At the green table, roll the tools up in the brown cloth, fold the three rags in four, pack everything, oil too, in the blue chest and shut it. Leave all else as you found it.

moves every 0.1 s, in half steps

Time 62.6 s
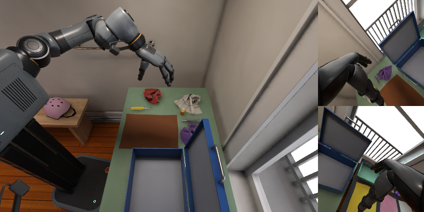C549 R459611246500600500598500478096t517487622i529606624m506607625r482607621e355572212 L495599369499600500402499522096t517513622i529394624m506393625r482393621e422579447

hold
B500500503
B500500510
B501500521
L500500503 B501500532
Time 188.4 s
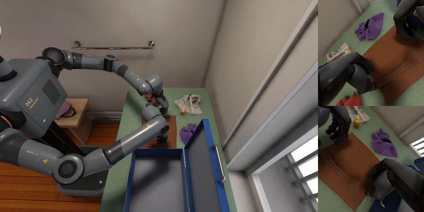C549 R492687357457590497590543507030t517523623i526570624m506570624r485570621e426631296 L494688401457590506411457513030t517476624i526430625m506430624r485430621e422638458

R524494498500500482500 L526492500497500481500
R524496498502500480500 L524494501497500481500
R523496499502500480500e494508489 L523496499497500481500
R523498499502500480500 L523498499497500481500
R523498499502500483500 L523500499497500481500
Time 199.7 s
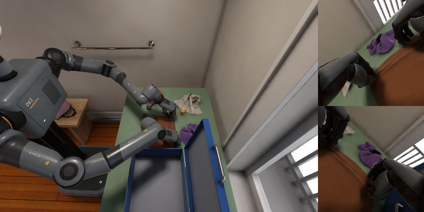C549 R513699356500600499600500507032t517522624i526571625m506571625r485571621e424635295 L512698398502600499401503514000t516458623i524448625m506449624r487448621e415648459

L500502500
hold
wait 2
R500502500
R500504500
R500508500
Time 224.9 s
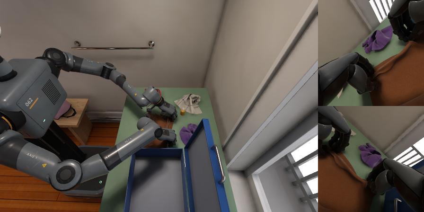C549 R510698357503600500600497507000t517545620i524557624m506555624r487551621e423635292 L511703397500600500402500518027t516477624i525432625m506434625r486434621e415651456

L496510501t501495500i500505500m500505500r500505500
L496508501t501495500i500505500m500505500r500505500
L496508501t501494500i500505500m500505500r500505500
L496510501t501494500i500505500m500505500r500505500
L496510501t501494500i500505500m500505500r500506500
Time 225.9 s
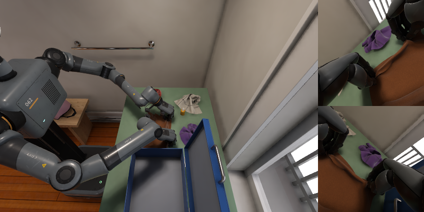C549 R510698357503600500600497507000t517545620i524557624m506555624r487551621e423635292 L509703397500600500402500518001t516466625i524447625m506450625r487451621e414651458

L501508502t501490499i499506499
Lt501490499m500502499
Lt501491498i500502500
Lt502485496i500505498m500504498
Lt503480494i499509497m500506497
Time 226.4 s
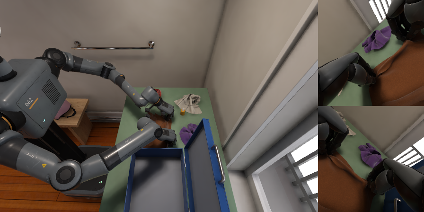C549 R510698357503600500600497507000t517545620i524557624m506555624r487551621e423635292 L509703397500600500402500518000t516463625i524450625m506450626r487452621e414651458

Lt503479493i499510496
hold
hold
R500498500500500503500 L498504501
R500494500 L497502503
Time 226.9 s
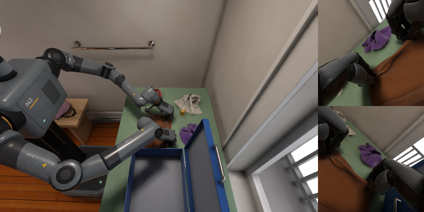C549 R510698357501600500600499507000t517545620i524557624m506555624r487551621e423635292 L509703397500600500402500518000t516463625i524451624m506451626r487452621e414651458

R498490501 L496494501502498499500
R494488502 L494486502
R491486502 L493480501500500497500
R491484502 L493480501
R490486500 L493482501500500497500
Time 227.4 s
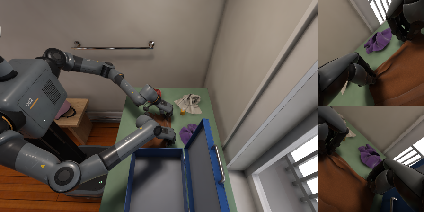C549 R508694357501600500600499507000t517545620i524557624m506555624r487551621e423633290 L507699397502600500402502517000t515463625i524451624m506451626r487452621e413651460

R490486500 L492482499
R492488499 L490482500499500498500
R490488500502500499500 L490482500499500498500
R487488500500502497500 L490484500500500497500
R487490500499502496500 L492484499500500497500
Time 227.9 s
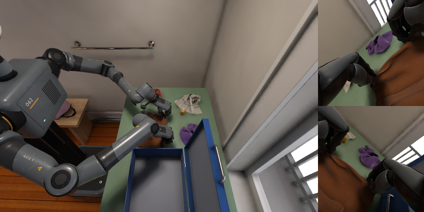C549 R505691357503600500600497507000t517545620i524557624m506555624r487551621e422632287 L505694397504600500402504517000t515463625i524451624m506451626r487452621e411650462

R490492500500500497500 L492488499
R494496499 L496492501499500498500
R497498500 L497496500
hold
R500500500
hold
L500500500
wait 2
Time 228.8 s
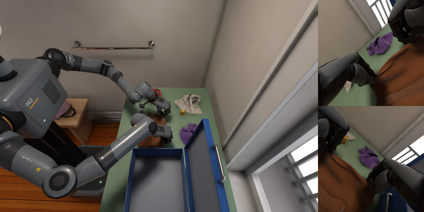C549 R504690357504600500600496507000t517545620i524557624m506555624r487551621e422632286 L504693397505600499402505517000t515463625i524451624m506451626r487452621e410650463

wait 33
R497496500500500497500 L497498500
R494494499 L496494501
R489490499500500497500 L491490502500500497500
R484486500500500497500 L487486500
R479480499501500494500 L480482501499500496500
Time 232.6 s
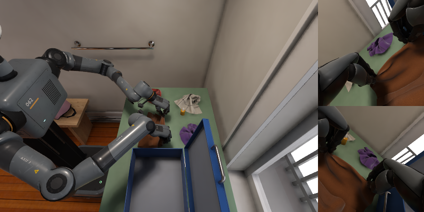C549 R502688357506600501600494507000t517545620i524557624m506555624r487551621e421631284 L503691397506600499402506517000t515463625i524451624m506451626r487452621e409650465

R474478500499500493500 L477478501499500496500
R470478501499500493500 L473478502499500496500
R467480501501500494500e486502477 L473480502499500493500
R466484500499500493500 L471486503499500493500
R464488501501500492500 L468488503498500494500
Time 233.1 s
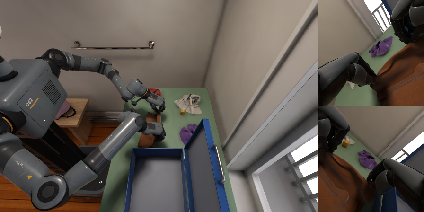C549 R494683357513599501599487507000t517545620i524557624m506555624r487551621e418631278 L496686398512599498402512517000t515463625i524451624m506451626r487452621e404651469

R463488502501500492500 L466490503498500494500e477498522
R462490501499500493500 L466492503499500493500
R462492501499500493500 L464492501499500493500
R460494499501500492500 L463494502499500493500
R460498502501500492500 L463496502499500493500
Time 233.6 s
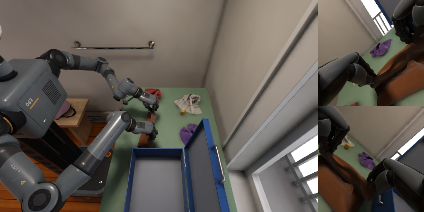C549 R484680358521598501598479507000t517545620i524556624m506555624r487551621e414630273 L487683399519598497403519517000t515463625i524451624m506451626r487452621e397652475

R462502501501500492500 L466498503498500491500
R461506504500500490500 L464502501498500491500
R460510502500500490500 L464508501500500490500
R462516501501500489500 L464512501498502488500
R464518504501500489500e501484492 L464514501498502488500
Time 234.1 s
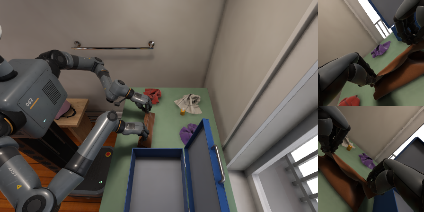C549 R474682358530595502595470507000t517545620i524556624m506555624r487551621e411633269 L477684399528596495406528516000t515463625i524451624m506451626r487452621e387654478

R467522507500498490500e537420511 L467516501498500488500
R471522506500498490500e564366540 L472520500498500491500
R476524502501500492500e570352569 L476524502498500491500
R480526498499502493500e559374589 L478522502498500491500
R483524496498502494500e543408592 L480520501498500491500
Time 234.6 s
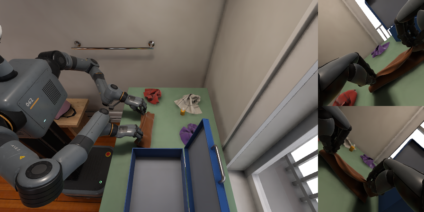C549 R467689359538592504592461507000t517545620i524556624m506555624r487551621e424604282 L470689399537593494408537516000t515463625i524451624m506451626r487452621e377657480

R488520495499502496500e528438578 L484518500499500493500
R492514496500502497500e516466554 L490514500
R496510498e508486532 L497508500499500498500
R497506500
hold
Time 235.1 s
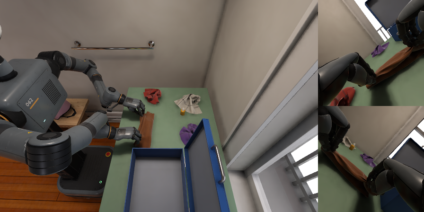C549 R465692358541591503591459506000t517545620i524556624m506555624r487551621e428595294 L468692399540591493410540515000t515463625i524451624m506451626r487452621e373659479

L499498498
hold
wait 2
L498500501
R498502501 L498502501
R496504501500500503500 L496504501501500502500
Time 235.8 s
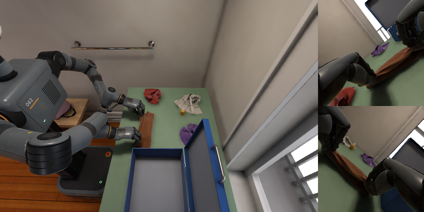C549 R465693358541591503591459506000t517545620i524556624m506555624r487551621e428595294 L468692399540592493410540516000t515463625i524451624m506451626r487452621e373659479

R496504501498500504500 L494506499501500504500
R494504499499500506500 L493506501502500506500
R493506501499498506500 L493506501502500506500
R493506501499500506500 L493506501499500506500
R493506501499500506500 L493508501499500506500
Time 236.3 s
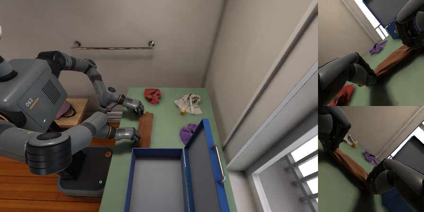C549 R463694358536593502593464507000t517545620i524556624m506555624r487551621e428595294 L466694400535593494408536516000t515463625i524451624m506451626r487452621e373658480

R494506502499500506500 L494508502502500506500
R494506499499500506500 L493506501502500506500
R496504501499500506500 L493506501501500504500
R497504500499500506500 L494506499501500504500
R497502500
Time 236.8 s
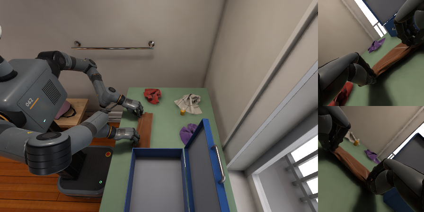C549 R462696358531595502595469507000t517545620i524556624m506555624r487551621e428595294 L464696400531595495406531516000t515463625i524451624m506451626r487452621e374658480

hold
hold
hold
L500500500498500501500
R500500500501500504500 L500502500501500504500e509490505
R500502500499500508500 L500504500502500509500e517488504
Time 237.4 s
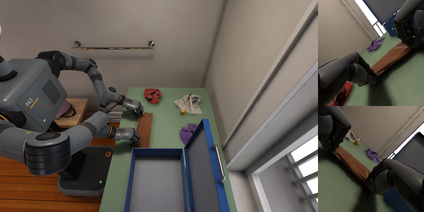C549 R461696358529596502595471507000t517545620i524556624m506555624r487551621e428594294 L464696400529596496406529517000t515463625i524451624m506451626r487452621e375657480

R501504502499500514500 L500504500502500514500
R501506502500500518500 L500506500501500517500
R500504500500500518500 L500506500503500519500
R500504500498500520500 L500506500504500520500
R500504500498500520500 L499506498504498520500
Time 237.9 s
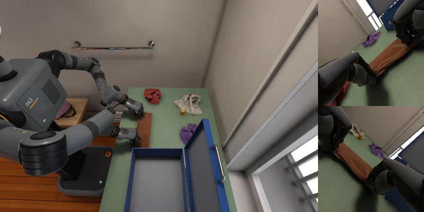C549 R461698359513599501599487507000t517545620i524556624m506555624r487551621e428592293 L464698400512599498402513517000t515463625i524451624m506451626r487452621e381655480

R500506500498500520500 L499508498504498517500
R500506500498500520500i499486495 L500508500503500519500
R500506500500500518500 L500508500503500519500
R500506500500500518500m500494497 L500508500503498519500
R502504499500500516500t503516493i499486494r500499500 L500506500503498516500
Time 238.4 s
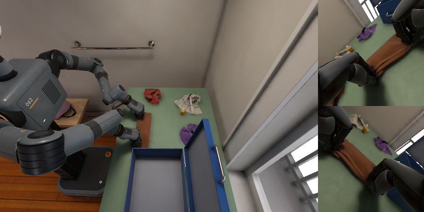C549 R460699359496600500600504507000t517545620i524556624m506555624r487551621e427590293 L463701400495600500401495516000t515463625i524451624m506451626r487452621e387655478

R502502499499500511500 L500502500502500512500
R500500500501500507500 L500502500502500506500
hold
hold
hold
R497500500t503513494i499488495m500495497r500502500 L497500500t503482494i499506497m500504497r500498500
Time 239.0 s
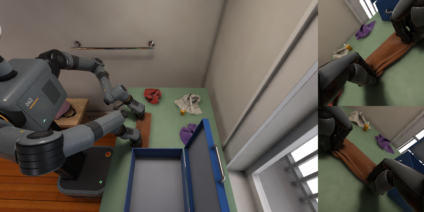C549 R460699359491600500599508507000t517545620i524556624m506555624r487550621e427590292 L463701400492600501402491516000t515463625i524451624m506451626r487452621e389655477

R494500499t501500499i500497498m500503499r499508500 L494500499t502494497i501494501m500495499r499492500
R493500501t500486503i501508500m500510501r499513500 L493500501t501507498i501486501m500487500r499484500
R493500501t500481503i501512500m500512501r499516500 L493498501t501512499i501486500m500484500r498483500
R493500501t500481503i501512501m500510501r499509500 L493500501i501488498m500486499
R494500499t500491501i501506500m500505500r500505500 L493500501i501490499r499494500
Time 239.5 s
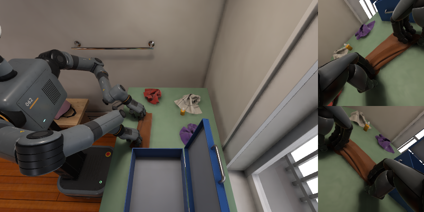C549 R459700359491600500599508507025t517526623i525568625m506567625r486567621e427590292 L461701400492600501402492516022t516473624i525436624m506434624r486433621e388655477

R494500499i500501500r500502500 L493500501i501494500m500497500
R493500501 L493500501
R493500501 L494500499
hold
hold
hold
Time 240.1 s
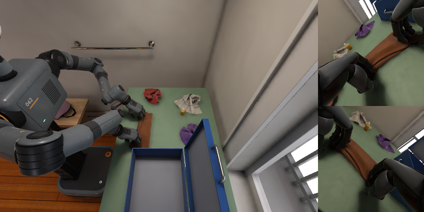C549 R457700359492600500599508507026t517525624i525568624m506568625r486568621e427590292 L460701400492600501402492516026t516475624i525432624m506432625r486432621e387655478

L500492500498500501500
R502498499498500501500 L500484500500500503500
L503480500
R503498500 L504480499500500503500
R501498502498500501500 L510488500
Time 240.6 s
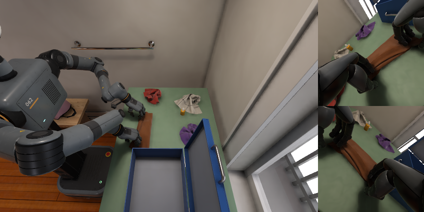C549 R458699359491600499599509507026t517525624i525568624m506568625r486568621e427590292 L460697400490599501402490516026t516475624i525432624m506432625r486432621e389654478

R501498502500500503500 L516496500501500502500
R501498502 L516500500
R502498499 L514500498
hold
L503500500
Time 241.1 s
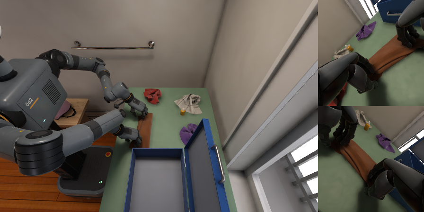C549 R458699359490599499599510507026t517525624i525568624m506568625r486568621e427589292 L464697400489599501402489516026t516475624i525432624m506432625r486432621e391654476

L500500500
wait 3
R500502500 L500502500
hold
R500504500 L500504500
hold
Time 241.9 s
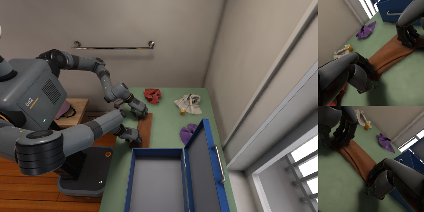C549 R458700359490599499599510507026t517525624i525568624m506568625r486568621e427590292 L464698400489599501402489516026t516475624i525432624m506432625r486432621e391654476

R500502500 L499502498
R500502500 L500502500
L498502501
R498502501 L498502501
R498504501 L500502500
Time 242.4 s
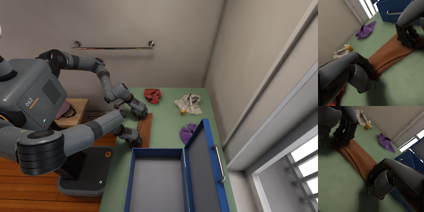C549 R458700359490599499599510507026t517525624i525568624m506568625r486568621e427590293 L464698400489599501402489516026t516475624i525432624m506432625r486432621e391654476

L500502500
R499502498 L500502500
R499502498 L500502500
L500502500
R500502500 L500502500
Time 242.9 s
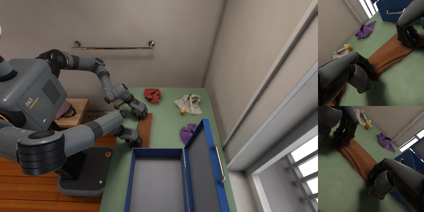C549 R458701359490599499599510507026t517525624i525568624m506568625r486568621e427591293 L464699400489599501402489516026t516475624i525432624m506432625r486432621e391654476

hold
hold
hold
R497500500 L496500501
R493500501 L492502499
R492502499 L489502499
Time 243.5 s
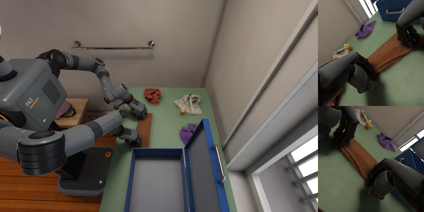C549 R457701359490599499599510507026t517525624i525568624m506568625r486568621e427591293 L463699400489599501402489516026t516475624i525432624m506432625r486432621e390654476

R490502500 L487502500
R490502500 L487502500
R490502500 L487502500
R490502500 L488502502
R490502500 L488502502
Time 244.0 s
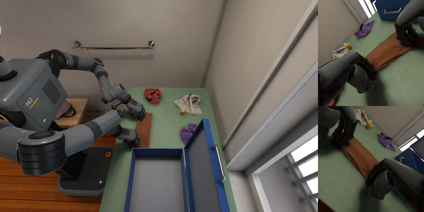C549 R455701359490599499599510507026t517525624i525568624m506568625r486568621e427591293 L459700400489599501402489515026t516475624i525432624m506432625r486432621e388654477

R490502500 L487502500
R490502500 L489502499
R490502500i500500501 L490502500
R490502500 L488502502
R489500499 L487502500
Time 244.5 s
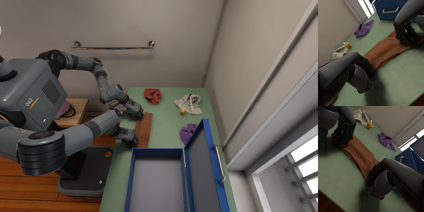C549 R452701359490600499599510507026t517525624i525568625m506568625r486568621e427591293 L456700400489599501402489516026t516475624i525432624m506432625r486432621e386654478

R489502499 L487502500
R492502499 L489502499
R490502500i500500499 L489502499
R490502500 L487504500
R490500500 L488504502
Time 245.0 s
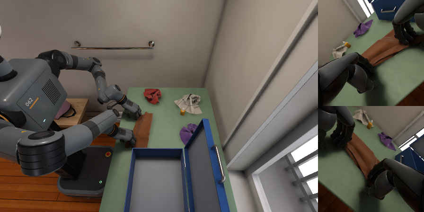C549 R450701359490599499599510507027t517525624i525569624m506568625r486568621e427591292 L453701400489599501402489515026t516475624i525432624m506432625r486432621e384655479

R490500500 L488502502
R490500500i500499500 L489500499
R492500499 L489502499
R492502499 L487504500
R492502499 L488502502
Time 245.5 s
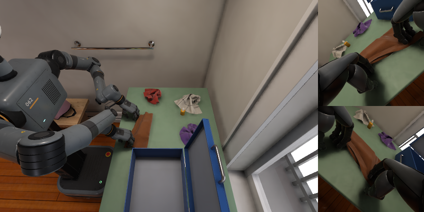C549 R447701359490599499599510507026t517525624i525568624m506568625r486568621e427591292 L450702400489599501402489515026t516475624i525432624m506432625r486432621e382655480

R490502500 L488502502
R490502500 L487502500
R488502502 L489502499
R489502499 L490502500
R489500499 L488504502
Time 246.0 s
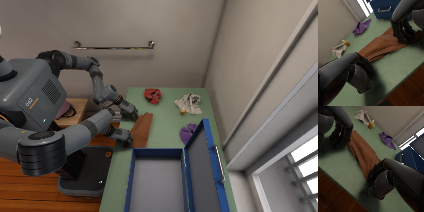C549 R445701359490599499599510507026t517525624i525568624m506568625r486568621e427591292 L447702400489599501402489515026t516475624i525432624m506432625r486432621e380655481

R492500499 L490502500
hold
Li500501500
hold
Ri500500501
R500496500 L499498498
R500488500 L499492498
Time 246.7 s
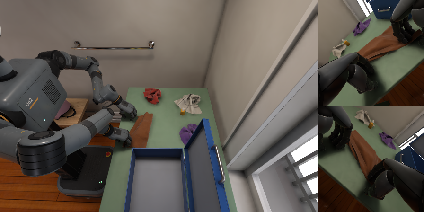C549 R444701359490599499599510507026t517525624i525568625m506568625r486568621e427591292 L446702400489599501402489515026t516475624i525432624m506432625r486432621e379655481

R500472500 L500480500500500497500
R502454499500500497500i500500499 L500468500
R502442499 L500460500500500497500
R499438496 L501458502
R501436494 L504458505500502500500
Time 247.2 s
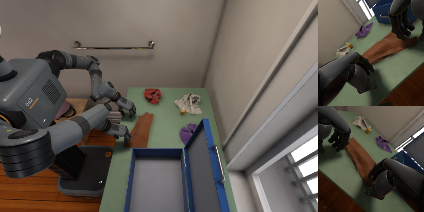C549 R444689359491600499599509507026t517525624i525568624m506568625r486568621e423582289 L446694400491600501402491516026t516475624i525432624m506432625r486432621e380653482

R498436491500498500500 L506458508
R497436487 L509458511500504500500
R497434484498496501500 L510460515
R495436481498496501500 L513460518500504500500e499490508
R495438478500496500500 L515462521500506500500e490512498
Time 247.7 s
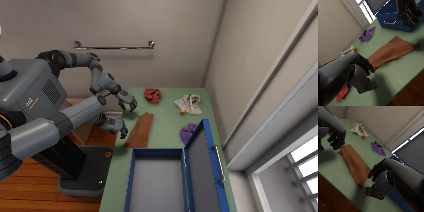C549 R443671355491600499599509510026t517525624i525568624m506568625r486568621e413572280 L449683404491600501402491518026t516475624i525432624m506432625r486432621e381649484

R495438475500494500500 L518464524500506500500e489514496
R491442474 L517466527500506500500e494498502
R494452477500496500500 L516472523502506499500
R496468483 L513482518502504499500
R498482491500498503500 L509490511500502500500
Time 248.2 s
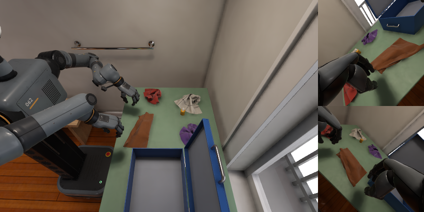C549 R442658349492600499599508514026t517525624i525568624m506568625r486568621e401568269 L453675410492600502403492524026t516475624i525432624m506432625r486432621e380649485

hold
R500498500500500500500
hold
R499500498
L501498504500502500500
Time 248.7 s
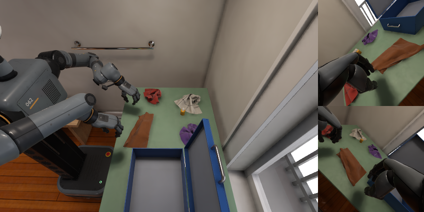C549 R441657349491600499599509514026t517525624i525568624m506568625r486568621e400568268 L453675411492600502403491524026t516475624i525432624m506432625r486432621e380649485

L505498512
L509496526500504497500
L515494543500508497500
L519492554499510496500
L520490556499510496500
